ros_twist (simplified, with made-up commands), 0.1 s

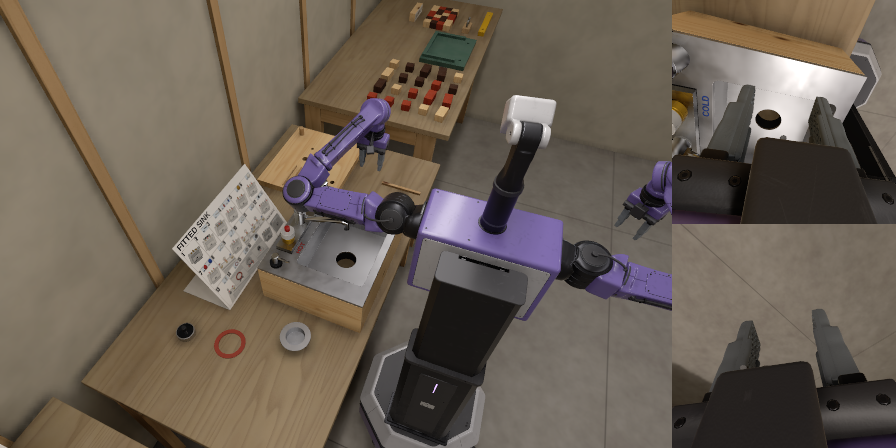R 338 -403 329, 0 0 -100, 59 81 0, 50. L 340 397 328, 0 0 -100, 0 -100 0, 51. Base. Camera -756 107 1323, 61 23 -76, 36 -93 0

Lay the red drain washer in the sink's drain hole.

right_twist: {linear: {x: 0.000, y: 0.000, z: 0.000}, angular: {x: 0.00, y: 0.00, z: 0.00}}
right_gripper: {position: 0.050}
left_twist: {linear: {x: -0.008, y: 0.006, z: -0.003}, angular: {x: 0.00, y: 0.00, z: 0.00}}
left_gripper: {position: 0.051}
cmd_vel: {linear: {x: -0.073, y: 0.001}, angular: {z: -0.17}}
